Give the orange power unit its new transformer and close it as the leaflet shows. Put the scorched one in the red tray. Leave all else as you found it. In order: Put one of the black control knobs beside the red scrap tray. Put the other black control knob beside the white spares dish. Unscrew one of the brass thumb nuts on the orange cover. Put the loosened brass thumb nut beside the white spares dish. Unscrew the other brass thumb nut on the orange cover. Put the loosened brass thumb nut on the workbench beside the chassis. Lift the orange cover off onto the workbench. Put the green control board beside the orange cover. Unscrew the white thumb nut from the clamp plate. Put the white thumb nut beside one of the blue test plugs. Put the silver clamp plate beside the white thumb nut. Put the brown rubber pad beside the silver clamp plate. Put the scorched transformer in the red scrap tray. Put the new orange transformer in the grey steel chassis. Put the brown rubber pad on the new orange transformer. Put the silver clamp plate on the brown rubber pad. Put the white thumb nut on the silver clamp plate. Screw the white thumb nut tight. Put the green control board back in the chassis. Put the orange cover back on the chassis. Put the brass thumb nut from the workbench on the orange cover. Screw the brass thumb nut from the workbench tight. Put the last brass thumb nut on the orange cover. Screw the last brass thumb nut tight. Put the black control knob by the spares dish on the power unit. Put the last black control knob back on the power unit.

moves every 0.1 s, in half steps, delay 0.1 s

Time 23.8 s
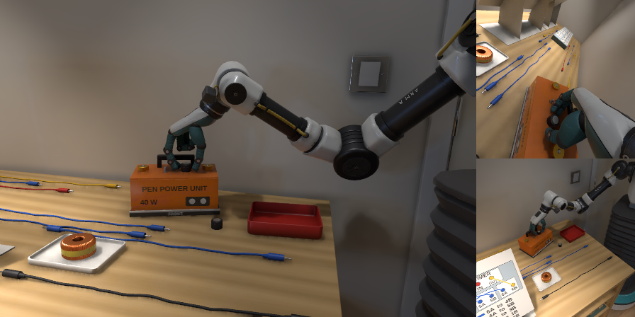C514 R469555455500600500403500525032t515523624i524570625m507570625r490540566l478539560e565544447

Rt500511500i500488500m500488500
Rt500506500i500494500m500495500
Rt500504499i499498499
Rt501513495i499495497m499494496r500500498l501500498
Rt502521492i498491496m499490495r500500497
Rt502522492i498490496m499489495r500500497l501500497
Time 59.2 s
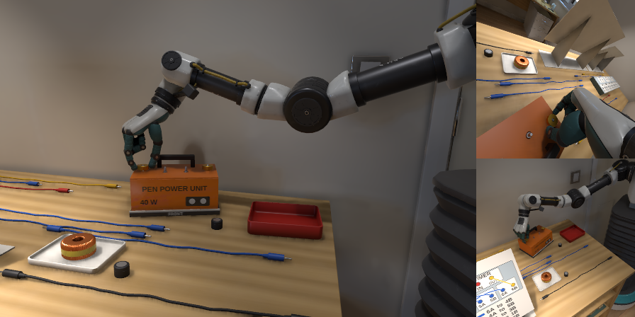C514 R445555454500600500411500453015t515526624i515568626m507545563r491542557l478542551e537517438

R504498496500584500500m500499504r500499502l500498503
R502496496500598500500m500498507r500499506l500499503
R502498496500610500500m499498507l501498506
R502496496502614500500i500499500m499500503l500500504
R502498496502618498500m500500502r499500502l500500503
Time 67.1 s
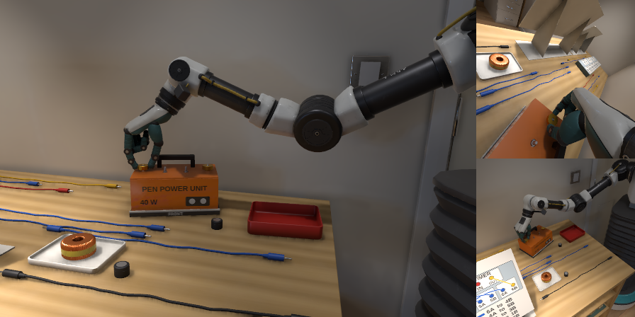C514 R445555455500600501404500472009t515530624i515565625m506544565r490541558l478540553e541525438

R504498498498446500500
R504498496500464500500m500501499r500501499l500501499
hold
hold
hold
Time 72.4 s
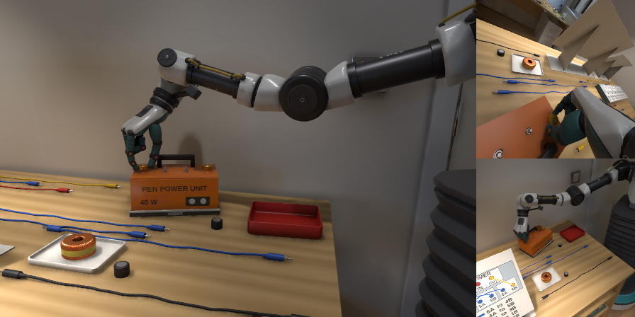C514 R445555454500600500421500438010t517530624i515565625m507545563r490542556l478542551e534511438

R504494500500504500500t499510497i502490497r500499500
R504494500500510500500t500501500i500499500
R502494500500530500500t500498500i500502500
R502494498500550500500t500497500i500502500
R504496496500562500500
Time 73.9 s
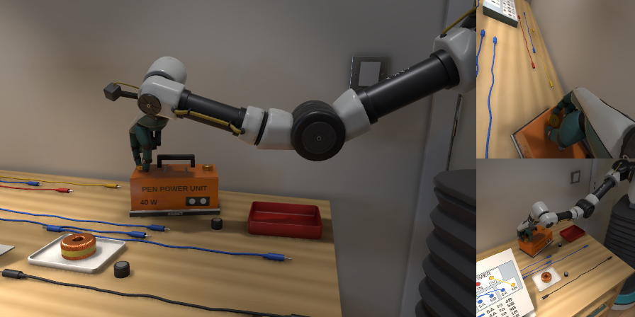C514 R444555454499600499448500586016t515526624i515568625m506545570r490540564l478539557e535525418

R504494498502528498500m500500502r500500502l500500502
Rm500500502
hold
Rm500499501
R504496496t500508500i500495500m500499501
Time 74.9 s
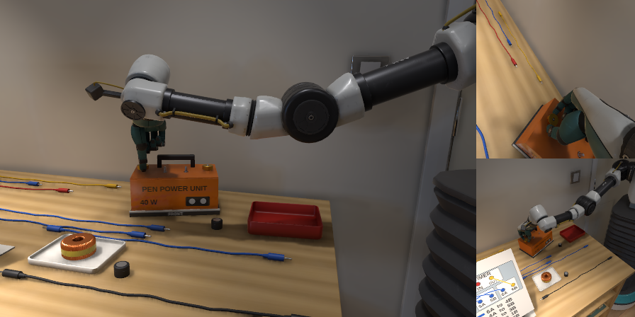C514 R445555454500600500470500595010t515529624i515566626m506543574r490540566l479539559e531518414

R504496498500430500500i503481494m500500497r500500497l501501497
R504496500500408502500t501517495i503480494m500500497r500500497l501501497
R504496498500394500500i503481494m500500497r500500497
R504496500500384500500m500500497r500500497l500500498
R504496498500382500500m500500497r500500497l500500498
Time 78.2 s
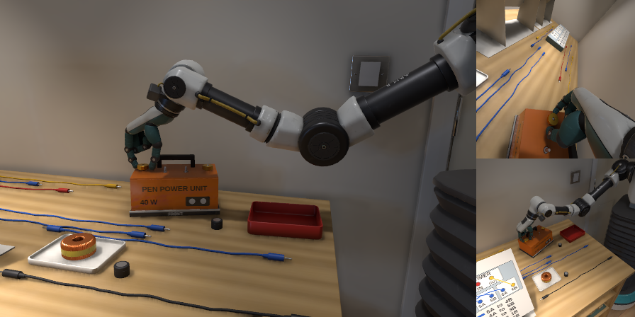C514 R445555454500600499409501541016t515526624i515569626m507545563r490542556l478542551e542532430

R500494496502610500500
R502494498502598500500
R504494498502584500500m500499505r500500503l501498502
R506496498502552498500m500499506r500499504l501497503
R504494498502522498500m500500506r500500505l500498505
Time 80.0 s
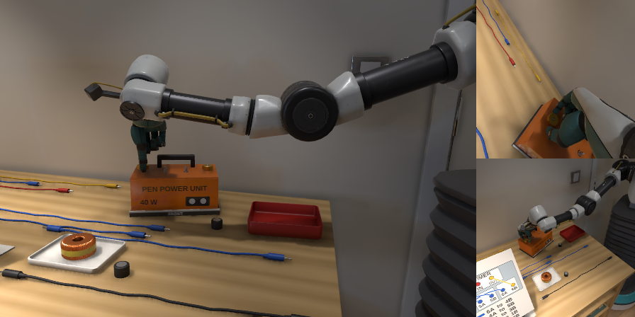C514 R445555454500600500473500596015t515526624i515568626m506543574r490540566l479539560e530517414

R504496498500494500500t500500499i500498499
R504498500500494500500t501504497i501492497m500500499r500500499l500500499
R502496500500476500500t501511496i502485495m500500497r500500497l501500497
R502496498500448500500t502515495i503483495
R504494498500422500500m500500497r500500497l501501497
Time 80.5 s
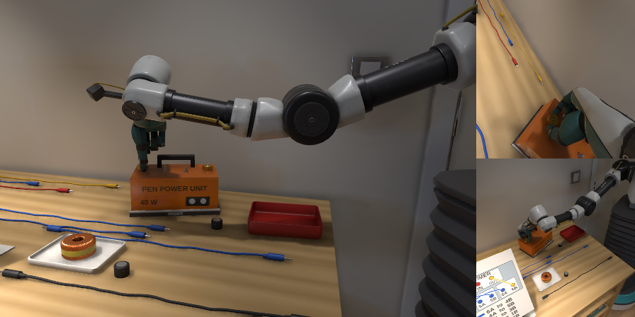C514 R445555454500600500466500594010t515530624i515566625m506544573r490541564l479539558e532520415

R504494500498404500500t501516495i502483495m500500497r500500497l501500497
R504494500498390502500i502483495m500500497l500500498
R504494498500384502500m500500497r500500497l500500498
R504494498500384502500
R502494498500386500500m500500497r500501497l500501498
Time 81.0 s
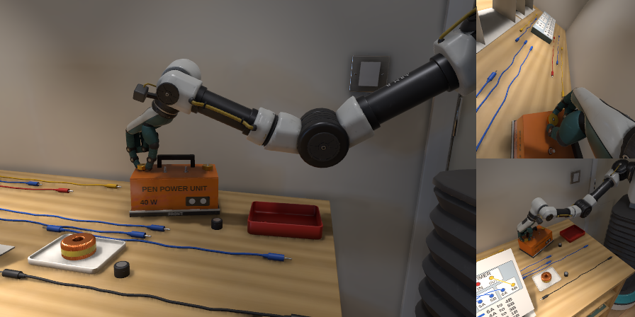C514 R445555454500600500409500541009t516530623i515565625m506544568r490540560l479539554e542532428

R502494498498394500500
R504494498498410500500m500500497l500501498
R504494498498426500500m500501498r499501499
R504494498500436500500
R504494498500446500500
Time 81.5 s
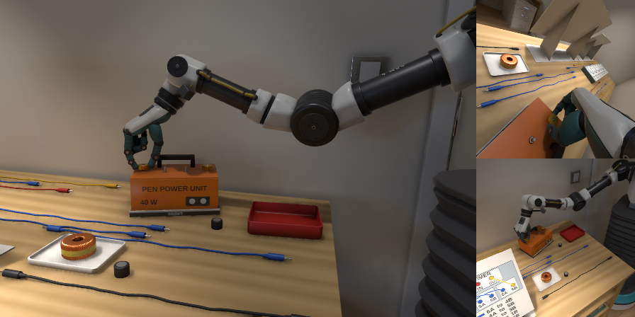C514 R445555455500600500408501461009t515530624i515565625m506544564r490541557l478541551e539522438

R504494498500464502500m500501499r500501499l500501500
hold
hold
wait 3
R506494498
R506492498
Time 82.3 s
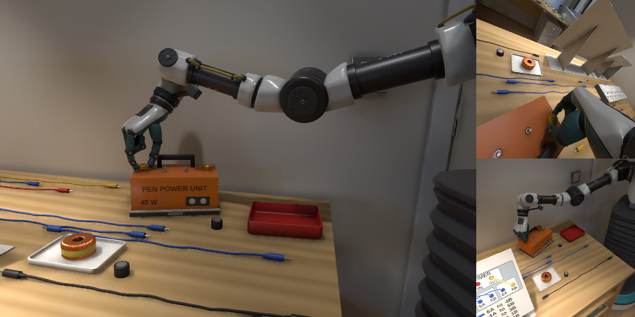C514 R445555455500600500421500439010t516530624i516565625m506546562r490543556l478542551e534512438

hold
hold
R506492498500502500500t501511497i502488496
R506492498500508500500t500503499i500496499
R506494498500530500500t500499500i500501500
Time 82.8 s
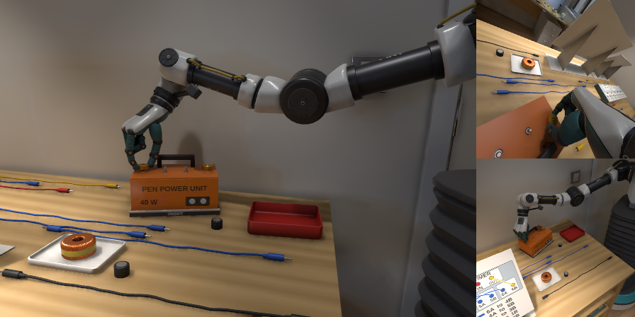C514 R445555455500600500420500440011t516530624i516565625m506546562r490543556l478542551e535512438

R504494496500552500500t500498500i500502500
R504494496500568500500
R502496494500582500500
R502498496500596500500
R502498496500606500500
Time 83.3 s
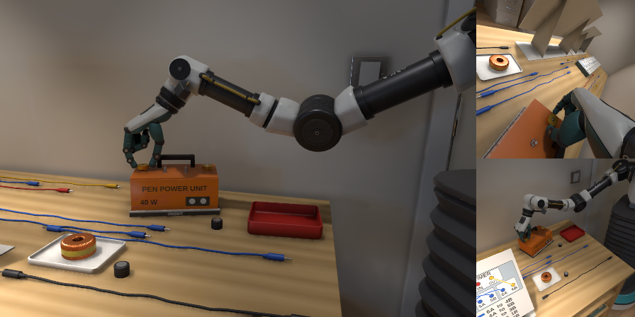C514 R445554454500600500401500486014t515528624i516568625m506546562r490543556l478542551e541526438

R502498496500614500500
R502498496500618500500
R502496496502618500500
R502496498502610498500i500499500
R502496498502596498500
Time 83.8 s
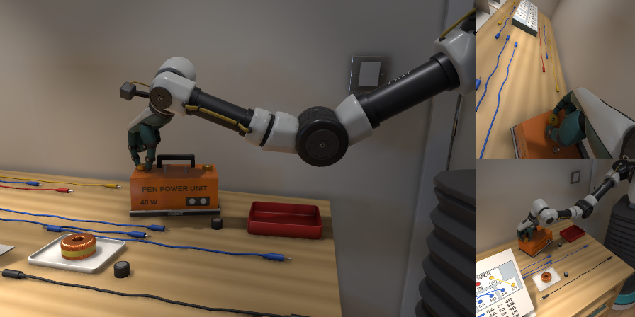C514 R445555454499600499432500573014t515528624i516568625m506546562r490543556l478542551e539530423

R504496498502582498500
R504496498502554498500
hold
R506496498
hold
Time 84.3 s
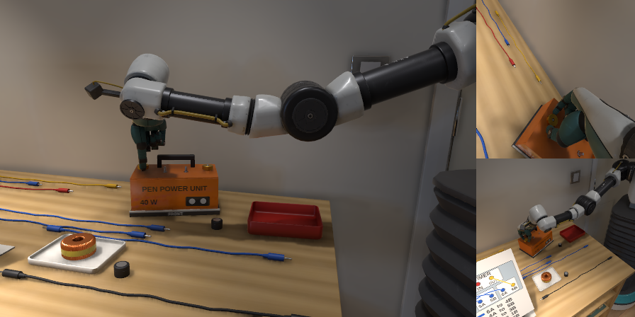C514 R445555454500600500473500596014t515528624i516568625m506546562r490543556l478542551e530517414

hold
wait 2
R502496498
R500498498
hold
hold
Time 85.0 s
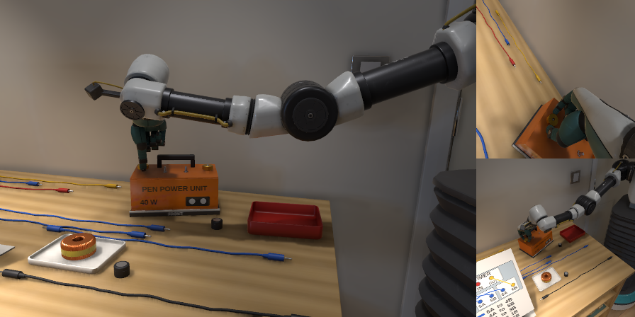C514 R445555454500600500473500596014t515528624i516568625m506546562r490543556l478542551e530517414

hold
R504494498500498502500t500503501i500495500m500498512r500498510l501497508
R504494498500496502500
R504496498500494500500t500503501i499500500
R504496498500490500500t500503499i500495499
R504496498500466500500t501510497i502487497m500500498r500500498l500501499
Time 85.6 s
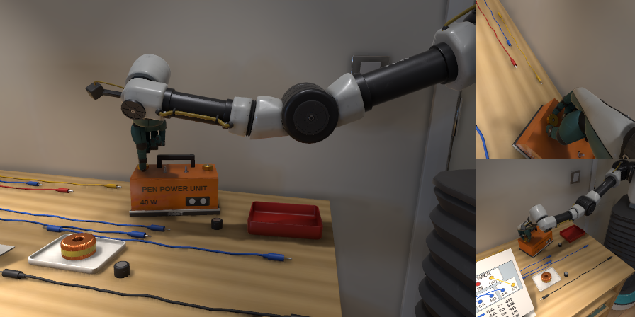C514 R444555454500600500471500596011t515529625i515567626m506543574r490540565l479539559e531518414

R504496500500438500500t501516494i503480494m500500497r500500497l501500497
R504496500500412500500t500517494i503480493m500500497r500500497l501500497
R504496500500394500500t500518494i503479493m500500497r500500497l501501497
R504496500500384500500m500500497r500500497l501500498
R504494500500380502500m500500497r500500497l500500498
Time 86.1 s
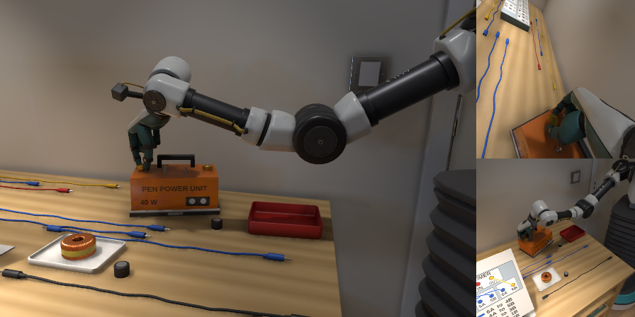C514 R445555454501600500425501567009t516530624i515565625m507544571r490541562l479539556e538530422

R504494500500408502500m500500497r500500497l500500498
R504494500498450502500
Rm500500497r500501497l500501498
R502494498
Rm500500497
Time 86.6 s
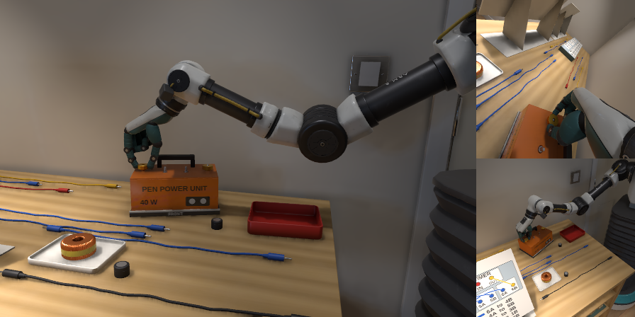C514 R445555454500600500401500510009t515530624i515565625m507544566r490541558l479540553e543531434

Rt501517495i503482494m500501498r500501499l500501499
R502488500t501516496i503483495
R502478500t501515496i503484495r499501499l500501499
R504472498t501514496i502485496r499501499
R504472498t501514496i502486496
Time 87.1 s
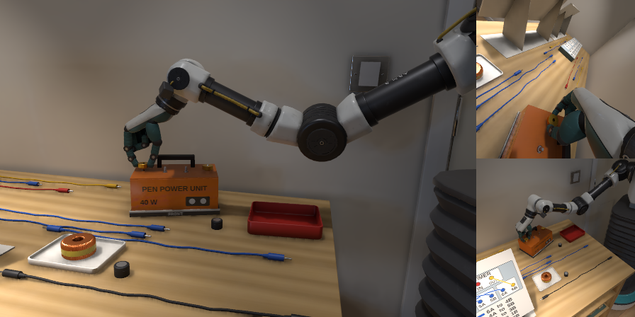C514 R445553454500600500401500511010t515530624i516565625m507545563r490542556l478541551e542530434

Rt501513496
R502490498i502487496
R502496498
hold
Rt501512497
R504496490500496500500
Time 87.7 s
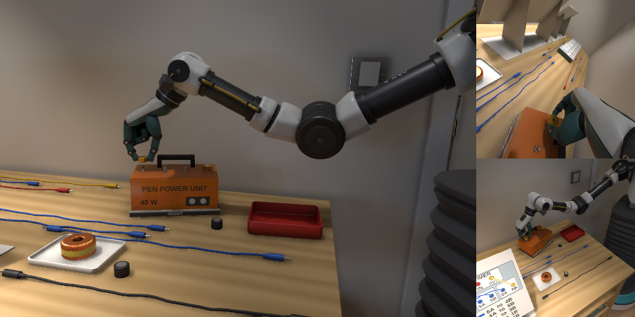C514 R445550454500600500401500511010t515530624i515565625m507545563r490543556l478542551e542529434

R507496478500488500500i502488497
R513498454500472500500
R518498426500454500500
R524502399500436500500
R527510381500424500500
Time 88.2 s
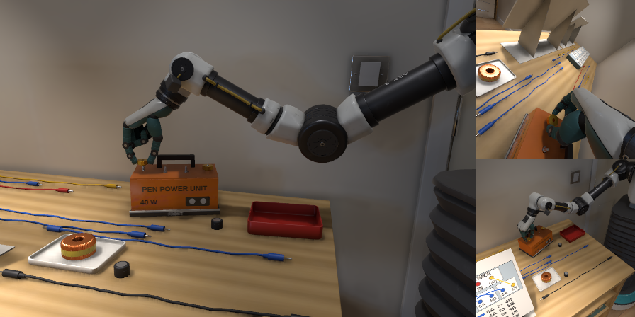C514 R447551447500600500400500494010t515530624i516565626m507545563r490543556l478542551e543531433

R529518375500418500500
R529526373500416500500
R529536375500416500500
R527546377498416500500
R525554389498418500500
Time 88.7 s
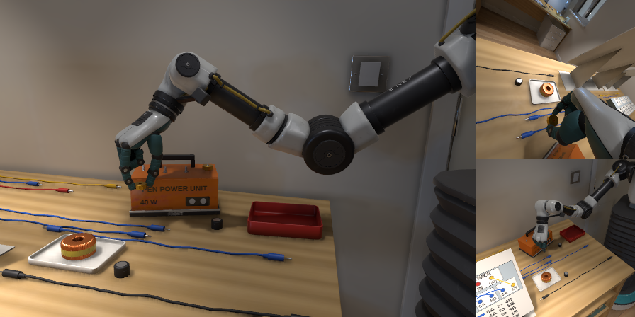C514 R453556418500600501425501434010t515530624i516565626m507545563r490543556l478542551e543535425

R522560405498424500500
R516556434500442500500
R511548460500462500500
R506538482500480500500
R504532494t502512497
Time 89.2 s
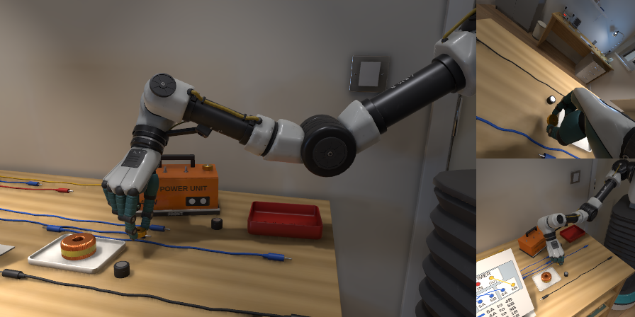C514 R457571398500600500472500404010t515530624i516565626m507545563r490543556l478542551e539533413

R502528498500498500500
R504524500
R502514498
hold
hold
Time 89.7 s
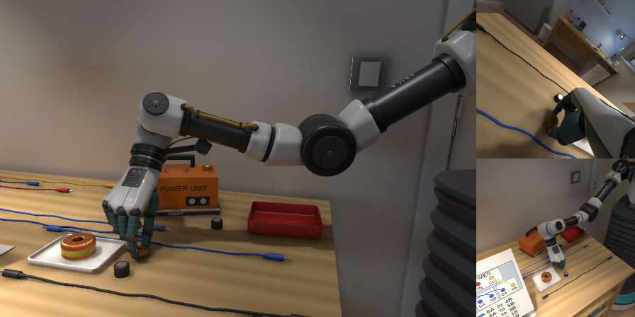C514 R458578397500600500475500403010t515530624i516565626m507545563r490543556l478542551e539532412

hold
Rt501509498i501491498
Rt500503499i500498499
Rt500499500i500501500
Rt500497500i500503500
Rt500495500i500505500
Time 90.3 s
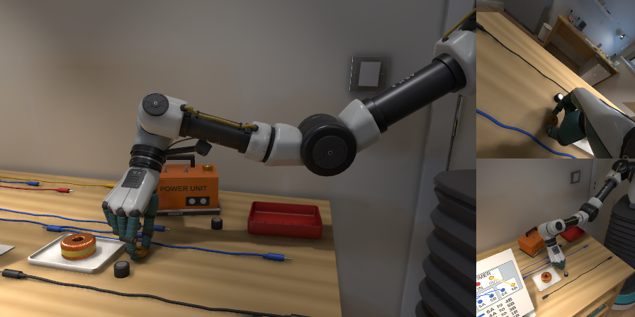C514 R457578397500600500475500403012t516528624i515567626m507545563r490543556l478542551e539532412

Ri500504500
Ri500502500m500499504r500498502l500499501
Rm500499507r500498506l501498505
Ri500499500m500499507r500500505l500499504
Rm499500506r500500503l500500504
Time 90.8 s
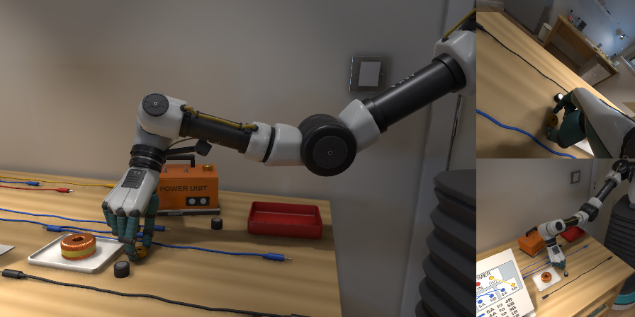C514 R457578397500600500475500403018t515524624i515571626m507543568r490541560l478540554e539532412

Rm499500504r500500502l501499504
Rm500500502r500500502l501499504
Rm500500502r500500502
Rr500500502
Rr500500502l500500501
Rr500500502
R504488500
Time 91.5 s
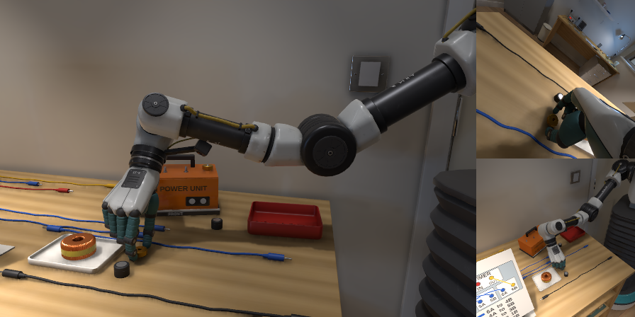C514 R457578397500600500475500403018t515524624i515570626m506543574r490541564l479539559e539532412

R504478500r500499501
R502464500500502500500
R502452500500508500500
R502442514500528500500
R505442536500554500500
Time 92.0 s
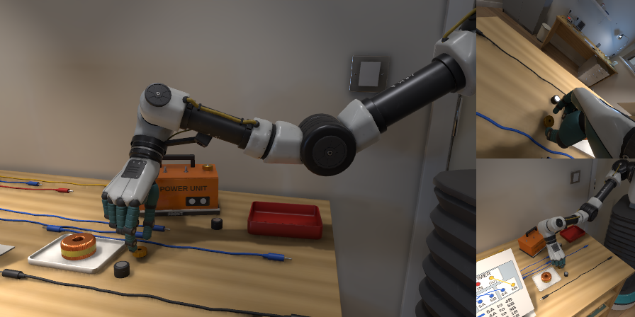C514 R457573397500600500473500404018t515524624i515570626m506543574r490540566l478539560e539533413

R508446562500576500500
R508452580500590500500
R508464586500590500500
R506476584500584500500
R506486566500566500500
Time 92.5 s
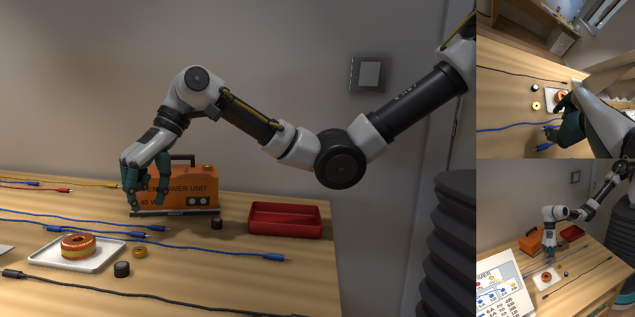C514 R458561412500600500423500436018t515524624i515570626m506543574r490540566l478539560e548542422

R503492544500544500500
R503496522500524500500
hold
R502496502
hold
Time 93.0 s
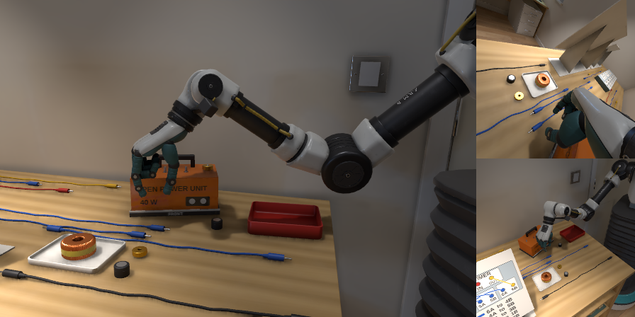C514 R459560423500600499406500466018t515524624i515570626m506543574r490540566l478539560e553544427

hold
B500501499
B503509496
B508523490
R502496490 B513537484
B516547480
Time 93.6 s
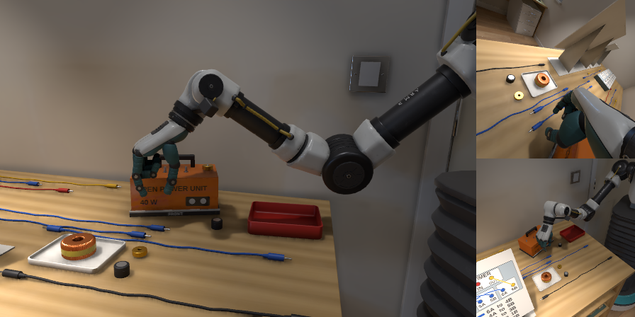C514 R459560422500600499405500468018t515524624i515570626m506543574r490540566l478539560e552544423

R499496490502500500500 B518554477
B518555477
R503498506 B517550478
B514540482
B509527488
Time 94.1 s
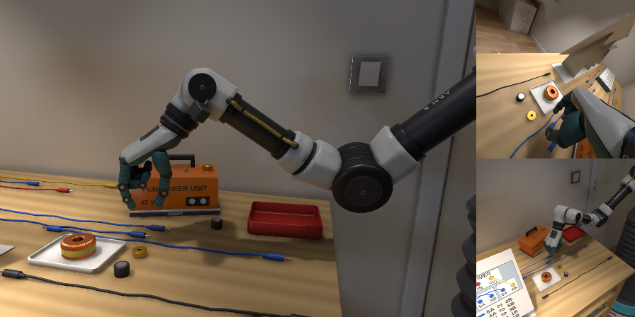C514 R458559404500600500403500475018t515524624i515570626m506543574r490540566l478539560e552544400

B504512495
hold
hold
hold
hold
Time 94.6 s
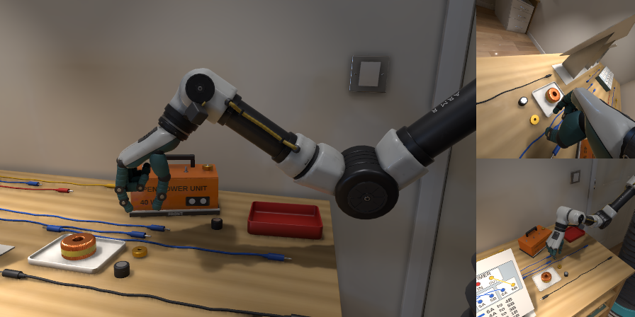C514 R458560402500600500403500477018t515524624i515570626m506543574r490540566l478539560e552544395

hold
hold
hold
hold
hold
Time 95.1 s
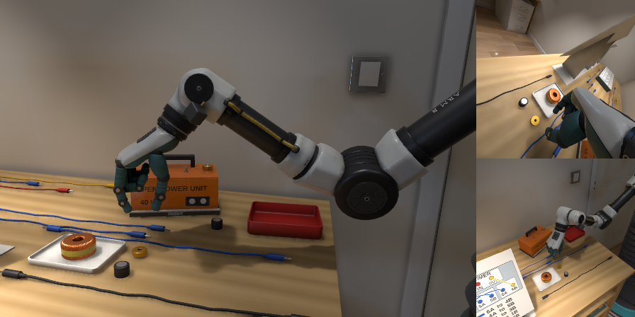C514 R458560401500600500403500477018t515524624i515570626m506543574r490540566l478539560e551544394

hold
R502486500500508500500
R505476503500518500500
R513460522500538500500
R522450543500558500500
